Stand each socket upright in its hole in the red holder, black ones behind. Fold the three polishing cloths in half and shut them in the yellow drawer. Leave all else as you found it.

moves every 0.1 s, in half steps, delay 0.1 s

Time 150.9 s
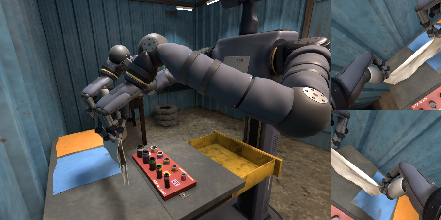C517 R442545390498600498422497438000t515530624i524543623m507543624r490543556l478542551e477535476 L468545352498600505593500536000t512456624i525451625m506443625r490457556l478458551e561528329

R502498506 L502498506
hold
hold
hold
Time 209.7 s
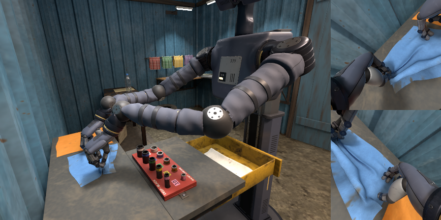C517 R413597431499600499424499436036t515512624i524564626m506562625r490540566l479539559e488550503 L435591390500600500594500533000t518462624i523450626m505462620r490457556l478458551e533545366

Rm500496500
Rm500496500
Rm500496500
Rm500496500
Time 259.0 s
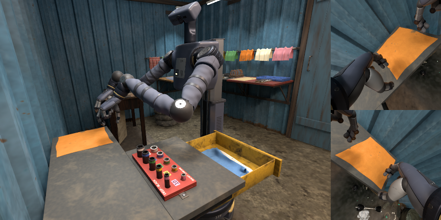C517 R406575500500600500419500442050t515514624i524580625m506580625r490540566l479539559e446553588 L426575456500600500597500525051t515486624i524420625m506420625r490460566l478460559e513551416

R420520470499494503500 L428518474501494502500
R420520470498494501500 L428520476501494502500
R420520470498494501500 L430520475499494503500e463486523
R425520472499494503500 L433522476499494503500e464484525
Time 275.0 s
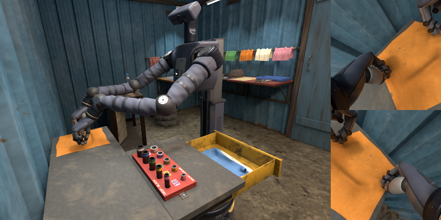C517 R373594487499600499424499435000t516543624i524551625m506549624r490542560l479541554e442548565 L396594445498600499594502533000t515457624i524449625m506450625r490459562l478460556e497550431

Rt500496501i501505501m500507502r500500502l500500501 Lt500504500i501495501m500494501r500500501l501500501
Rt499480502i501518502m501518502l501499503 Lt499519501i503483502m500482502r500501503
Rt500471501i500527501m501527502r500500502 Lt499529501i501469502m500471502r500502504l500500502
Rt500472500m500526500r500500502l500499504 Lt500528500i499474500m500479500l500500502
Rt500483499i498516498m500517499r500500502l500500502 Li498484498m500484499r500500502
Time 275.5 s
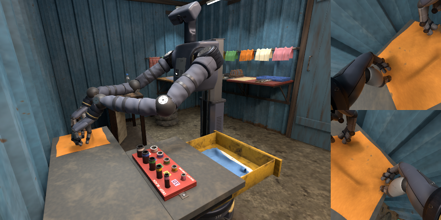C517 R373594487499600499424499435023t516527625i526567627m506565626r490541562l479540557e442548565 L396594445498600499594502533024t514472625i526433627m506433627r490460564l479460556e497550431

Rt499493500r500500502l500500502 Lt501507499i498495498l500500502
Rt499498500
Ri500501500r500499502
hold
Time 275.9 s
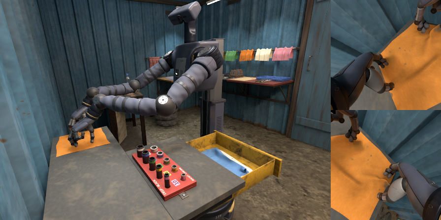C517 R373594487499600499424499435056t515511625i524582625m506582625r490541565l479539560e442548565 L396594445498600499594502533056t515489624i524418626m506418626r490460566l478460559e497550431

Ll501501501
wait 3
R496504499t500502500i500499500m500499500
R494508500t501509499i500495500m500495499r500500499l500500499
R491510499t500504500i500498500m500498500r499500500
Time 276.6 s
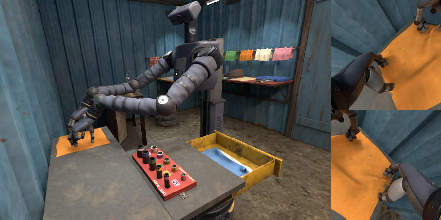C517 R372595487499600500424499435055t515512625i524582625m506582625r490540566l479539560e442548565 L396594445498600499594502533056t515489624i524418626m506417626r490460566l479461560e497550431

R491510499t500511499i499494500m500494499r500500498l500500498
R496510499t499497500i500501500m500501500r500500501l500500501
R500508500t500496500
R500508500
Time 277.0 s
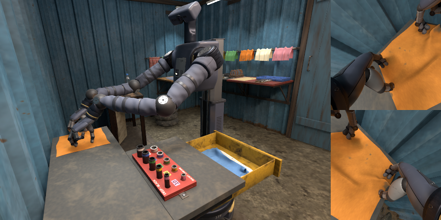C517 R371597487499600499424499435045t515518624i523578626m506578625r490540565l478539559e442548563 L396594445498600499594502533056t515489624i524418626m506417626r490460566l479461560e497550431

R500506500
Rt500497500
hold
Rt500497500
Rt500496501
Rt500503501i500496500m500496501
Rt500504500i500495500
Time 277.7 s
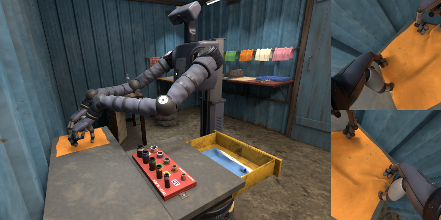C517 R371598486499600499424499435049t515515624i524580625m506580625r490540566l478539560e442548562 L396594445498600499594502533056t515489624i524418626m506417626r490460566l479461560e497550431

Rt500504500i500495500m500495500
Rt501505500i500495500m500494500
Ri500495500
Ri500495500m500495500
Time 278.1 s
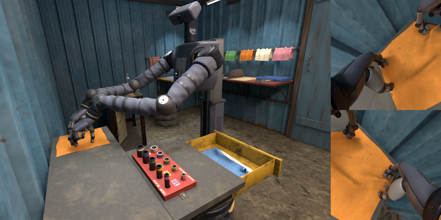C517 R371597486499600500424499435043t515516625i524574625m506575625r490540566l478539560e442548562 L396594445498600499594502533056t515489624i524418626m506417626r490460566l479461560e497550431

Rt500506500i500495500m500494500
Ri500495500m500494500
Rt500507500i500495500m500494500
Rt500502500i500494500m500494500
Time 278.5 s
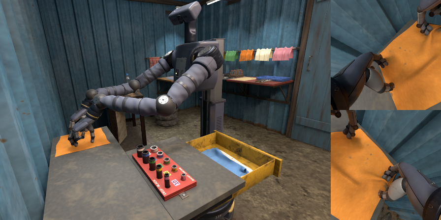C517 R371597487500600500424499435035t515517625i524568626m506568626r490540566l478539560e442548563 L396594445498600499594502533056t515489624i524418626m506417626r490460566l479461560e497550431

R498508501i500494500m500494499
Rt501502499i500494500m500494499
Ri500494500m500494500
Ri500494500
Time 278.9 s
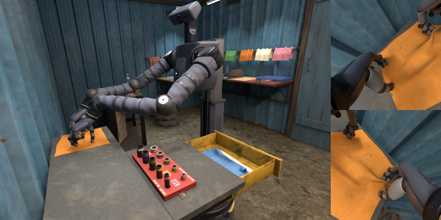C517 R371597486500600500424499435029t514517625i524561626m506561625r490540566l478539560e442548562 L396594445498600499594502533056t515489624i524418626m506417626r490460566l479461560e497550431

Ri500494500m500495500
Ri500493500m500494500
Ri500492499m500494500
Ri499497499m500495500
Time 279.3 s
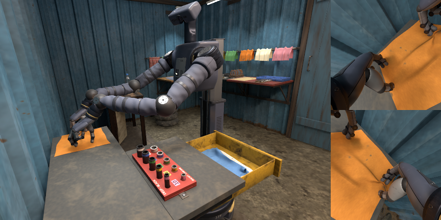C517 R370597486499600499424499435022t515519624i524556627m506555626r490540566l478539560e442548562 L396594445498600499594502533056t515489624i524418626m506417626r490460566l479461560e497550431

Rm500494499
Rt500506500i499495499m500498499
Rt501514498i498491498m500495497r500500498l501500498
Rt502523495i497487496m499491495r500500497
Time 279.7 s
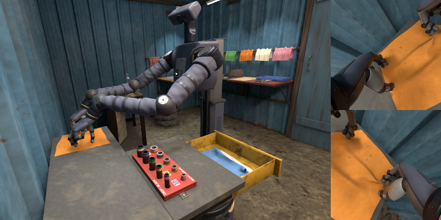C517 R371597486499600499424499435017t515519624i524553626m506550626r490540566l478539560e442548562 L396594445498600499594502533056t515489624i524418626m506417626r490460566l479461560e497550431

Rt502526494i497488495m499490495l501500497
Ri498492496m499492496r500500497l501500497
Rt501513496i498494497m500494498r500500497
Rt501513496m500495499r500500497l500500498
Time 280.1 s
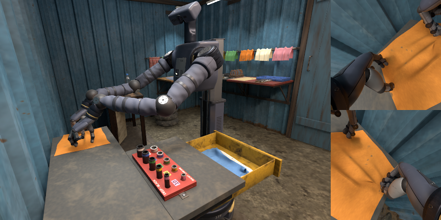C517 R371598487499600499424499435000t516536622i523543623m505542621r490540563l479539557e442548563 L396594445498600499594502533056t515489624i524418626m506417626r490460566l479461560e497550431

Rm501496499r500500497l500500498
Rl500500498
Rt502514495r500501497l500501498
Rl500501498
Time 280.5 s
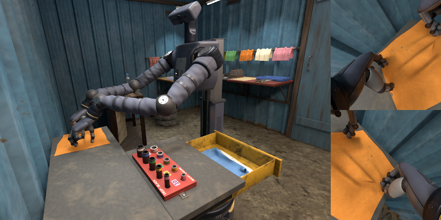C517 R371598487499600499424499435000t515536622i522544623m505540622r491540560l479540554e442548563 L396594445498600499594502533056t515489624i524418626m506417626r490460566l479461560e497550431

Rl500501498
R500502500r499501498
R500500500l500501499
R500498500r499501499l500501499
R500494500r500502499
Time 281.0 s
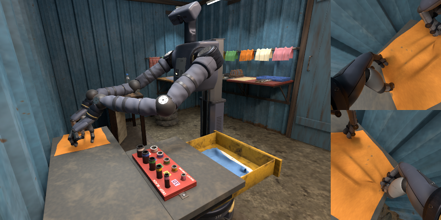C517 R371598487499600499424499435000t515537622i522545624m505540622r490541557l478541552e442548563 L396594445498600499594502533056t515489624i524418626m506417626r490460566l479461560e497550431

R500490500
R500488500
R500486500
R500484500
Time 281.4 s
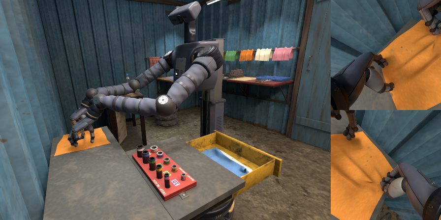C517 R371596487499600499424499435000t516538622i522545624m504540622r490543556l478542551e442548563 L396594445498600499594502533056t515489624i524418626m506417626r490460566l479461560e497550431

R500482500
R500482500
R500486500
R498490501i498495497m501501499
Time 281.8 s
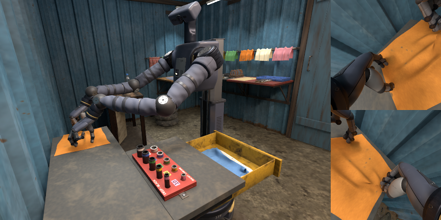C517 R371592486499600499424499435000t516538622i522545624m504540622r490543556l478542551e441547564 L396594445498600499594502533056t515489624i524418626m506417626r490460566l479461560e497550431

R498494501t501509497i499496498m501503500r500501499l500501499
Rt500499500i500501500m501506502r500501498l500501498
Rt499493502i501502501m500506503r500501499l500500499
Rt499493501m500505502r500499502l501499502
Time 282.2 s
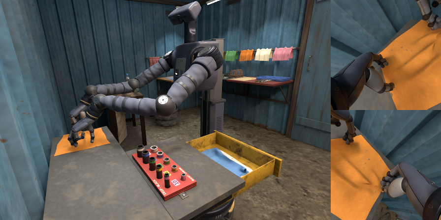C517 R371591487499600499424499435000t516538622i523548625m506544623r490544555l478543550e441546564 L396594445498600499594502533056t515489624i524418626m506417626r490460566l479461560e497550431

Rt499495501i501501500r500499502l500499501
Rt500495501i501507501m501508501l500499501
Rt500490501i501517502m501518502r500498506l500499504
Rt500487501i501523501m501524501r500498508l501499506
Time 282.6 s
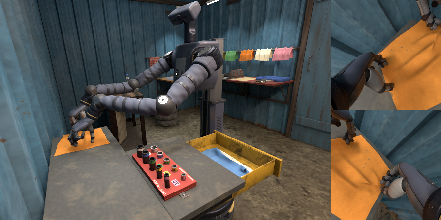C517 R371591487499600499424499435006t515531624i524552625m506552625r490543557l478541551e441546564 L396594445498600499594502533056t515489624i524418626m506417626r490460566l479461560e497550431

Ri500520500m500520500l501499505
Rr500499505
Rr500500502l500500502
Ri500502499r500500502l500500502
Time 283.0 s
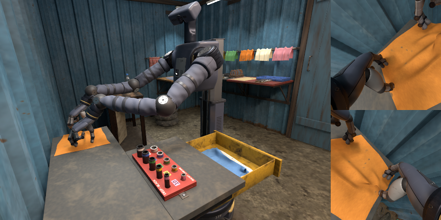C517 R371591487499600499424499435040t515519624i524574626m506575625r490540565l479540557e441546564 L396594445498600499594502533056t515489624i524418626m506417626r490460566l479461560e497550431

hold
hold
Rl500499501
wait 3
R503504503t500498500i500502500m500502500l501500500
R506510504
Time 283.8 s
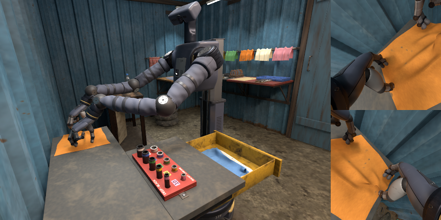C517 R371591487499600499424499435042t515518624i524575625m506575625r490541566l478539559e441546564 L396594445498600499594502533056t515489624i524418626m506417626r490460566l479461560e497550431

R508518510
R508522510
R507520508
R506514504501500502500
